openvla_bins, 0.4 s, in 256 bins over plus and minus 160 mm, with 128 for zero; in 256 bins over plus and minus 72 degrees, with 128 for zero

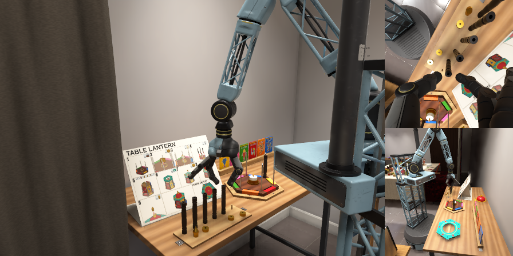R 121 204 1055, 2 98 22, -94 -6 33, 31, tips 0 -28 176, 30 125 157, 0 26 178, -30 123 158. Base. Camera 1377, -2 -98 -21

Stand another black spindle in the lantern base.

129 149 132 128 128 128 36 128 131 128 128 128 128 128 124 128 128 128 128 128 128 128
